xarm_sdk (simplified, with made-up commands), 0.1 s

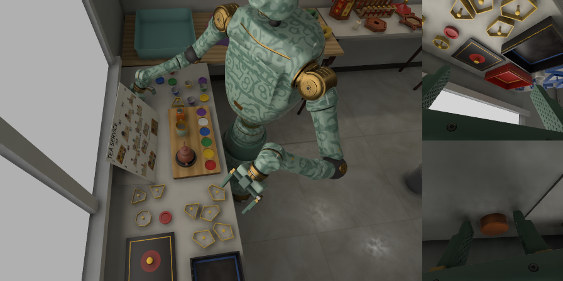R 508 -479 22, 54 -8 -84, 14 99 0, 55. L 467 331 269, 64 0 -77, -1 100 0, 110. Base. Camera 728 472 1095, -35 -39 -85, -79 62 4
right.set_servo_cartesian([508.0, -479.1, 21.7, -179.8, 33.2, 172.1])
right.set_gripper_position(427)
left.set_servo_cartesian([466.9, 331.3, 269.4, -179.8, 39.8, -179.5])
left.set_gripper_position(850)
base.move(0.0, 0.0, 0.0)

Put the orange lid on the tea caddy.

right.set_servo_cartesian([525.4, -481.1, 17.3, -179.8, 33.0, 172.1])
left.set_servo_cartesian([466.2, 331.2, 269.9, -179.8, 39.9, -179.5])
base.move(-0.1, -0.1, 0.0)
